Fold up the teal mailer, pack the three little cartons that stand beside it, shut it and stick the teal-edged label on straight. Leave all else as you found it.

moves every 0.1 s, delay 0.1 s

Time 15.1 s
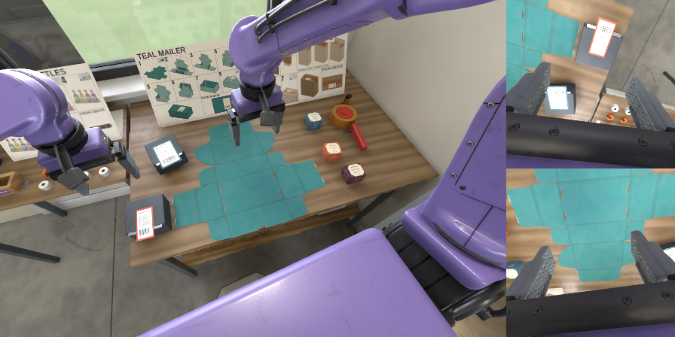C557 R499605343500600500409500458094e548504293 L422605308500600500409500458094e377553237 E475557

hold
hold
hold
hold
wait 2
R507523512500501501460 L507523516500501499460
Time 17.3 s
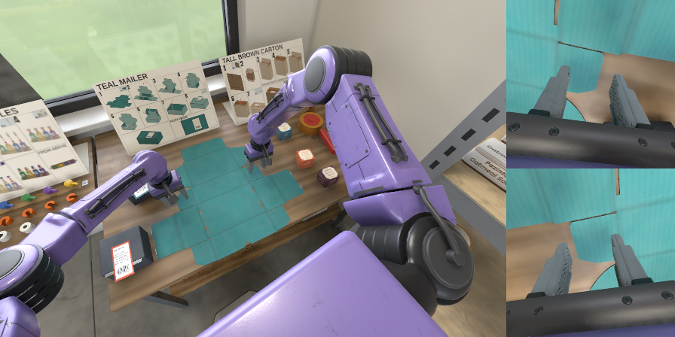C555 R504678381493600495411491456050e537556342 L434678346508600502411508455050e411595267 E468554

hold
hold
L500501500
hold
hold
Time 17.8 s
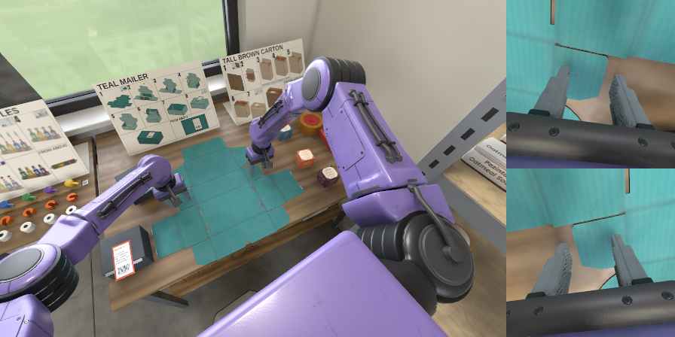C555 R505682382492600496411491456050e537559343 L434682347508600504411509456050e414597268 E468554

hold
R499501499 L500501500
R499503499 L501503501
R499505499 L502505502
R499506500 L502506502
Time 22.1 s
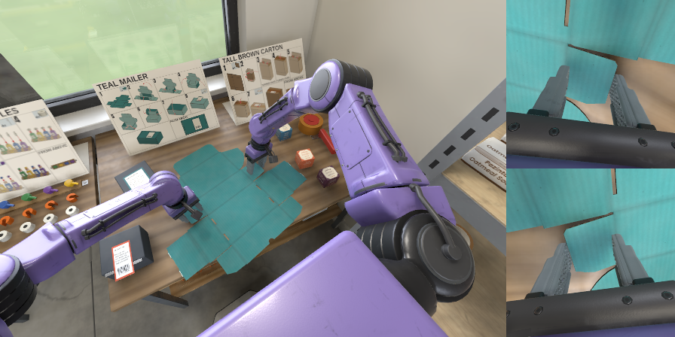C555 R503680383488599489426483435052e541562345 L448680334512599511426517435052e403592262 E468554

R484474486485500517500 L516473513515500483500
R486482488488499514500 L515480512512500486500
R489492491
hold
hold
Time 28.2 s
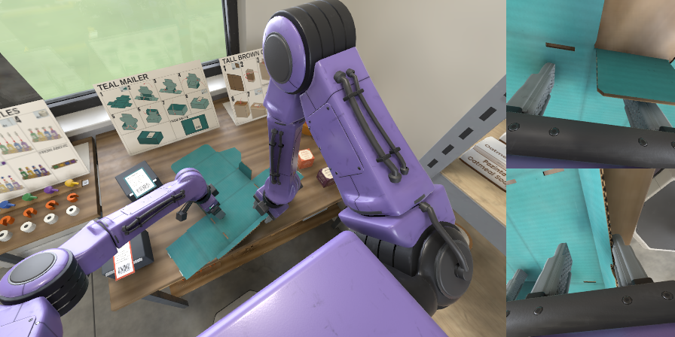C554 R507671333482598509565518426050e517534326 L465684343516598514434500575084e416601268 E468554

R473510533496501495500
R475517531
R478523526
R483526521
R488527515
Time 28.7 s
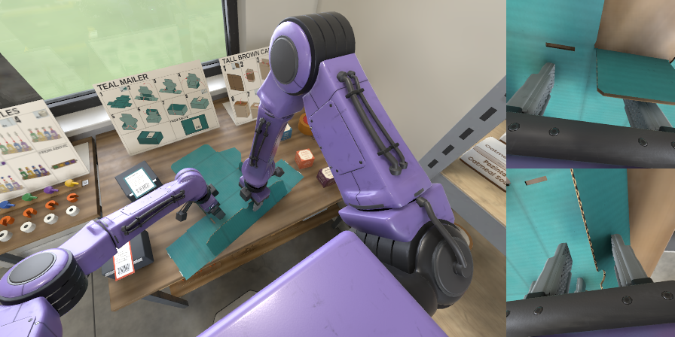C554 R498675343489599504565510425050e520538330 L465684342516598514434500575084e416601268 E468554

R492524510
R494522508
R496518506
R501506502500500502500
R507493497500500501500
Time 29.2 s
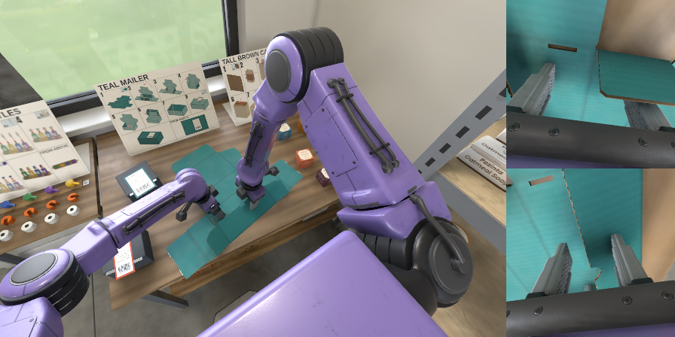C554 R496678347491600503565508425050e518543334 L465685343516598514434500575084e416602269 E468554

R515484489499500500500
R523480482497500499490
R529483476495500497500
R532490474494500496474
R529496476
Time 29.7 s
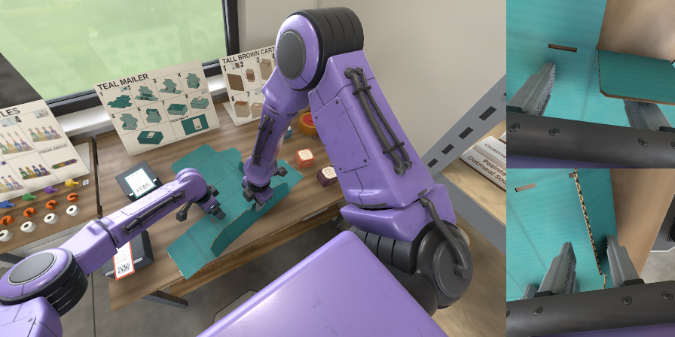C554 R503672340493600500565504424026e522537331 L465684342516598514434500575084e416601268 E468554

R523500480497500498476
R514501487
hold
hold
L498504501500499500510
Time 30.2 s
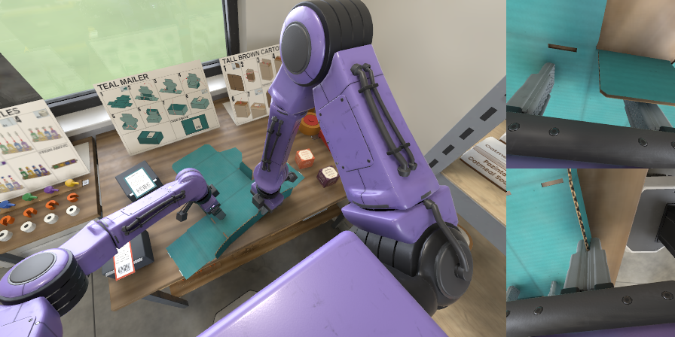C554 R510672334494600498567502425003e524534329 L466684342516598514435500576084e416601268 E468554

L498486501499499501500
L498464501498500502500e490482503
R503502499498501498500 L499442501497500503500e487470505
L501433497496500504500e487465505
L506445481496500504500e485468502
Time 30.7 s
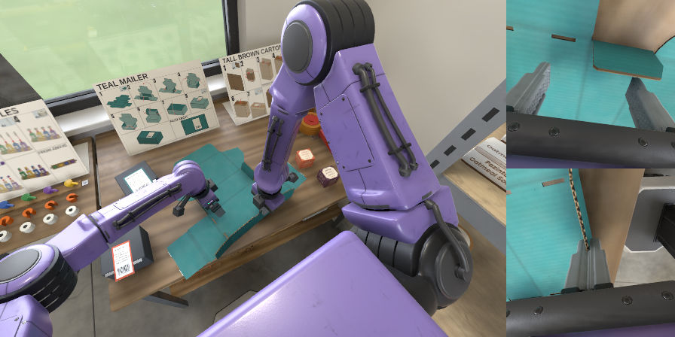C554 R511671333495600497566501425002e524533328 L465671341513598512434500575094e413594268 E468554

L513462464496500504500e482474497
L519480447496500504500e481482493
L522491437496500504500e483485493
L524496432496500504500e486486494
L525499430496500504500e490487496
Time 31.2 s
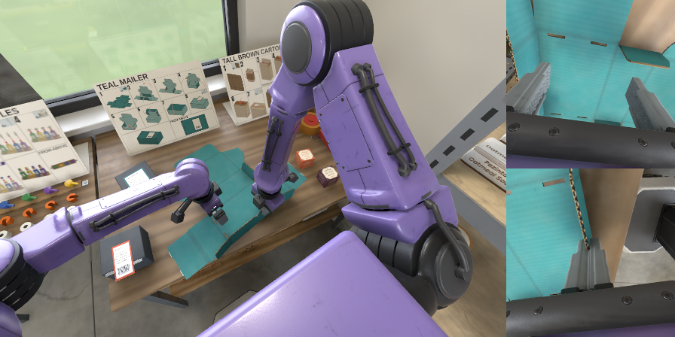C554 R511671333496600497566500425002e524534328 L471662326509599508434500575094e407587267 E468554

L525499429495500504500e494489498
L526499429495500504500e499491501
L526498429495500504500e504492504
L525499431496500504500e509492507
L521498442496500504500e508493507
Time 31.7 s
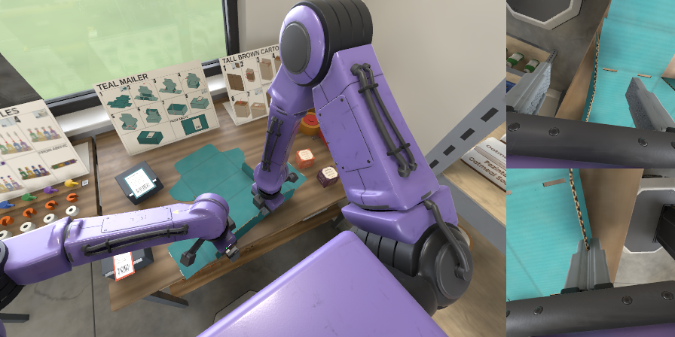C554 R511671333496600497566500425002e523533328 L481661299504600503434500575094e405583266 E468554

R500502500 L515499455
L509499473
L505500486
hold
hold
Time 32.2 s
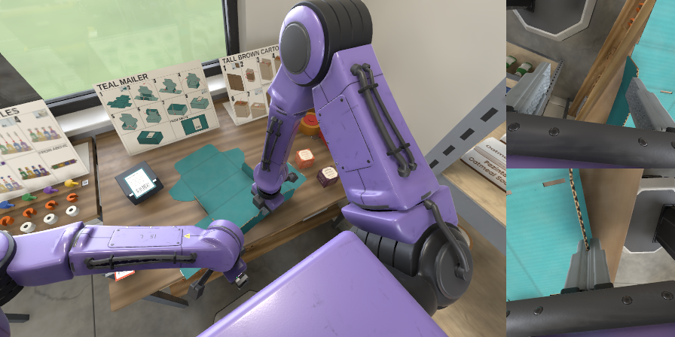C554 R511671333496600497566500425002e523534328 L486661285501600501434500575094e407581268 E468554

hold
hold
R500504500 L503513498
R500507499 L506527496e508518502
R500509499 L509539494e513526503
R500511499 L508541495e511527501
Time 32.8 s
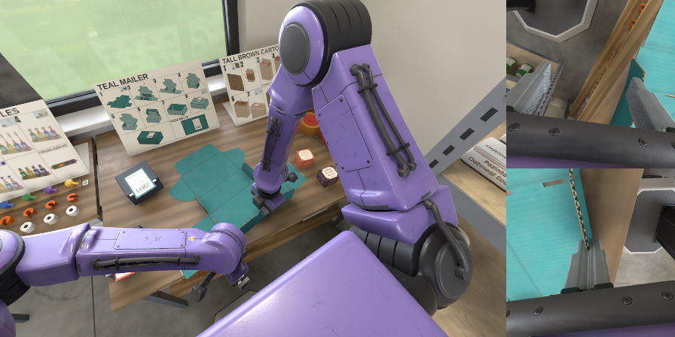C554 R511672333496600497566500425002e523534328 L487665285500600500434500575094e408582269 E468554

L494531503e499519495
L478518512e486508489
L470507522e481500488
R500511500 L472502527e484498490
L480500531e492499495
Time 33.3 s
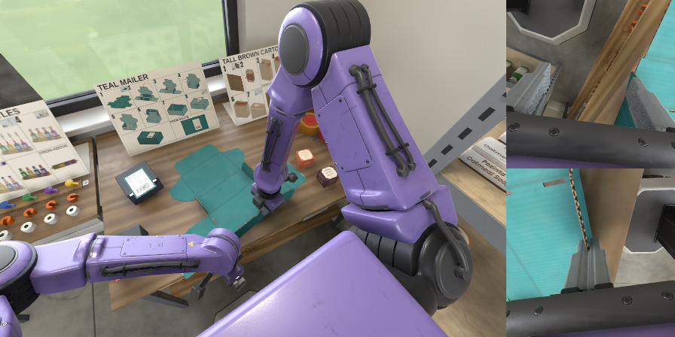C554 R510672333496600498566501425002e523534329 L482674287501600500434500575094e407589268 E468554

L487500534e498500499
L495500536e506501504
L501500538e513502508
L509500536e519503511
L516500533e523504513
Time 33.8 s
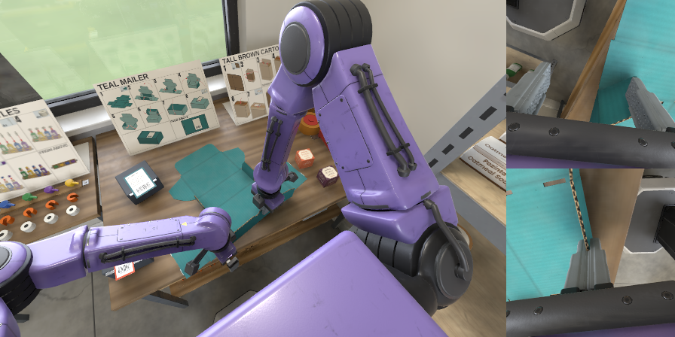C554 R511672334496600498566501425002e523534329 L479674300501600500434500575094e407589267 E468554

L521500528e525505513
L525501523e527505513
L526500517e526504512
L527500513501500500476e524504510
L525500512502500497500
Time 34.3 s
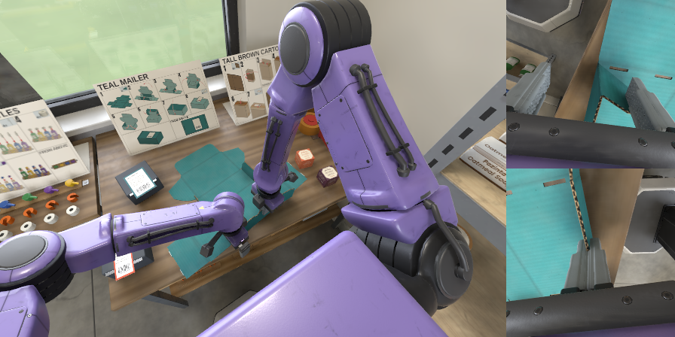C554 R510672333496600498566501425002e523534329 L487674309500600500434500575094e416590272 E468554

L522500514505500494460
L514501518508500491470
L510500519510501488471
R499509501 L507500521511501488500
R497507502 L510500518510502487484e486513489
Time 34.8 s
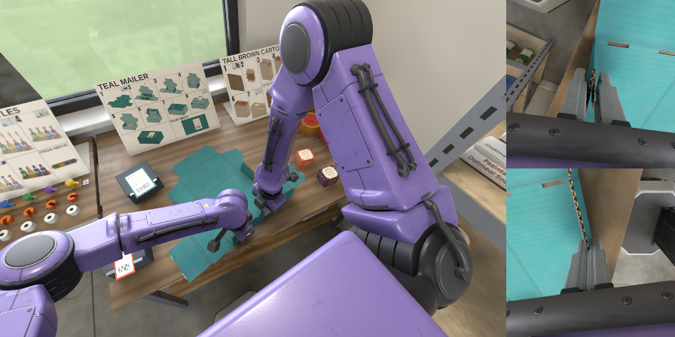C554 R512671333497600497568500427003e524534329 L493674316510599510433500575015e418593272 E468554

R497504502 L506501514507501491500
R496503500
R496502499 L506500506
hold
hold
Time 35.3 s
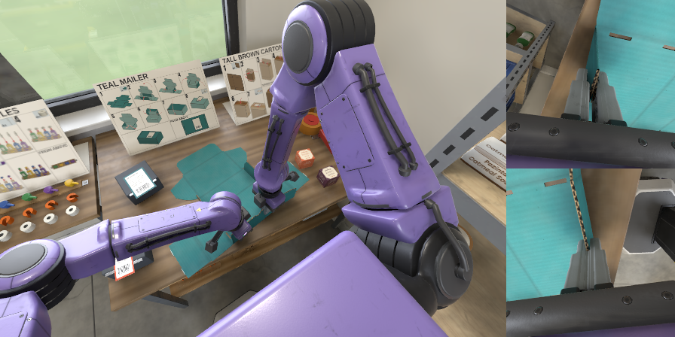C554 R512671333498600496565499424002e524534329 L492674318516598515433499574011e415595270 E468554

hold
hold
R495502497500499502540
R495502497500499502540
R495502497500499502540
R499502500500499501521
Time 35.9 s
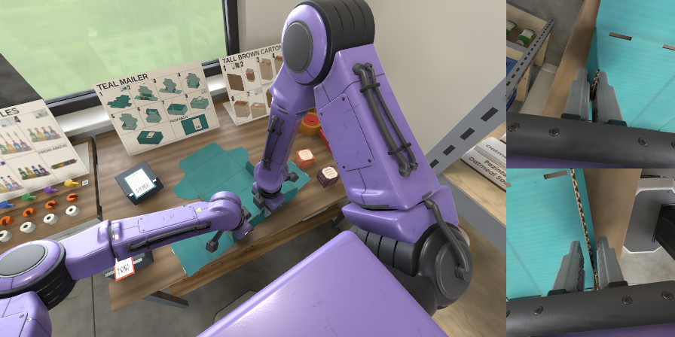C554 R511672333497600496565499424036e524534329 L494674318518597516434500575011e415595269 E468554

hold
R500500500
R503489500500500500537
R507471501501501499500
R522463503
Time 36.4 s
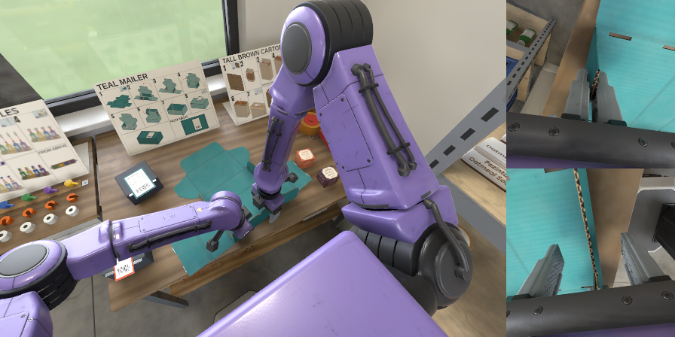C555 R511672332496600496566500425087e524534328 L494674318518597516434500575011e415595269 E468554

R543469506502501498500 L500500500
R563483508 L500502500
R575493510501501498500 L501504501
R578499510501501498500 L501507501
R576504508 L501509501
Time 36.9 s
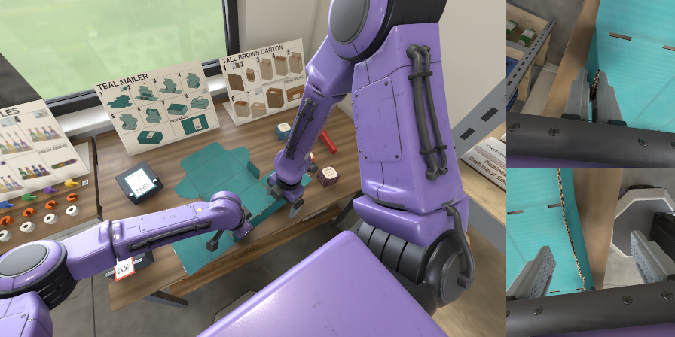C554 R527661335498600498565500424094e539524326 L494674318518597515434500575011e415595269 E468554

R564518502501500498500 L500510500
R546540496
R525547501
R506537517
R491519530
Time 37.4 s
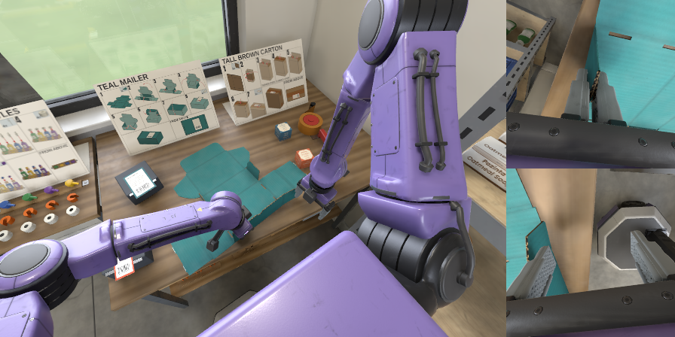C554 R550672337499600499565500424094e546534336 L493674319518597516434500575011e415595270 E468554

R483506533
R478502527
R473500522
R468500516
R465500509
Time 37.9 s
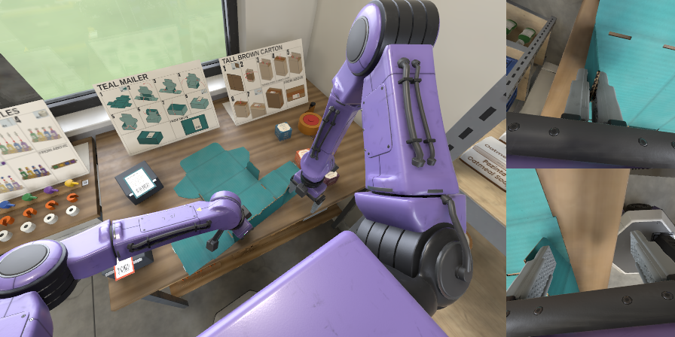C554 R544675346500600500565500424093e548537337 L493674319518597516434500575011e415595270 E468554

R463500501
R462501492
R464501485
R468502480
R474503477
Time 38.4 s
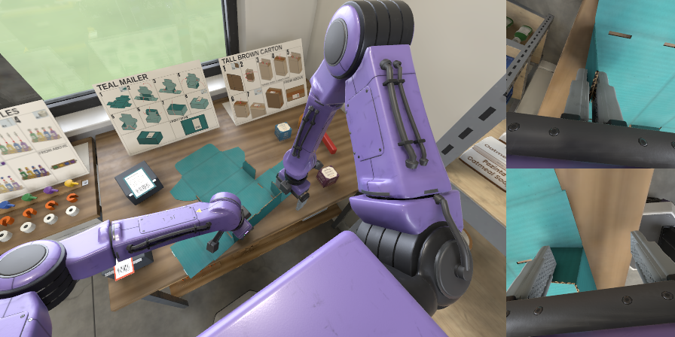C554 R531674347499600501563501422093e538536336 L493674319517597518432499573011e414595270 E468554

R480503474
R485502476499498499476 L502509500499503499500
R488501480 L502509500
R489500490500499500460
R490501499500500500470
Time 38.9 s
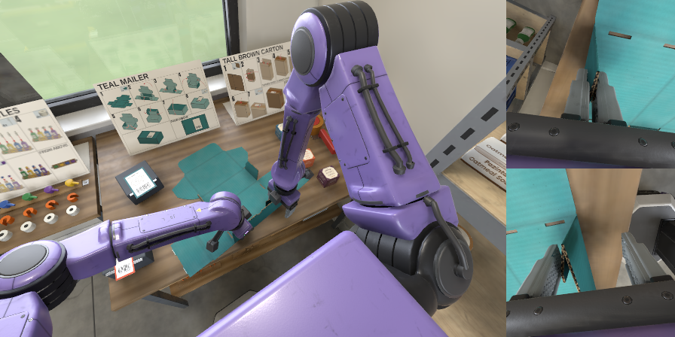C554 R524674338500600500564500424070e527536332 L494674319518597517433500575011e415595270 E468554

R491501506499500500466 L500508501
R491501509 L500505501
R494501506499499500485 L499503502
L499500502
L499499501
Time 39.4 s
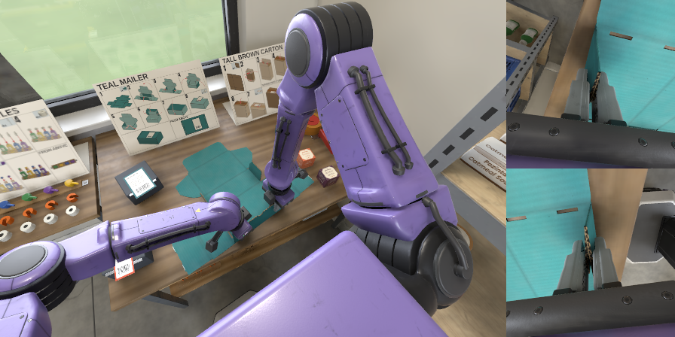C554 R520674339500600500564500423012e525536331 L494674318519597516435500576011e414596269 E468554

hold
R500501500500499500540 L500499501
R500501500
hold
hold
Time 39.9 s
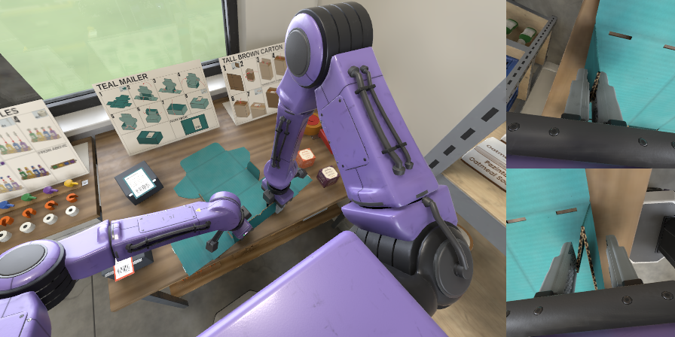C555 R519674339500600500564500423052e525536331 L494674318519597516434500575011e415595269 E468554

R500488500
R500466500
R495458509499509498500e522465483
R486468524499524496500e509479488
R477486537499538493500e491501497 L498500498500499500500
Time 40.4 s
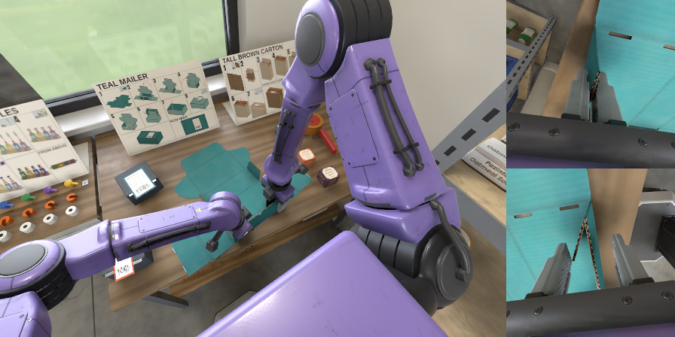C555 R519667339500600500563500423052e529530328 L494674318519597516434500575011e415595269 E468554

R470499547499547491500 L495500497499498500500
R468504550499551490500 L493501497499497500500
R467505551499552490500 L495501497
R467505549499553491500
R468505549499552491500
